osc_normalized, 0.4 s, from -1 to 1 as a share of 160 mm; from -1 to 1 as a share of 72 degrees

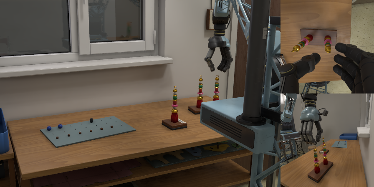R 744 -253 248, 0 0 -100, -14 -99 0, 31, tips 0 -29 176, 30 27 178, 0 26 178, -30 27 178. Base. Camera -875 940 629, 88 -39 -26, -41 -91 0

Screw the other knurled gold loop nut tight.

[0.016, 0.111, 0.054, 0.001, -0.005, 0.517, 0.59, 0.000, 0.000, 0.000, 0.000, 0.000, 0.000, 0.000, 0.000, 0.000, 0.000, 0.000, 0.000, 0.000, 0.000, 0.000]
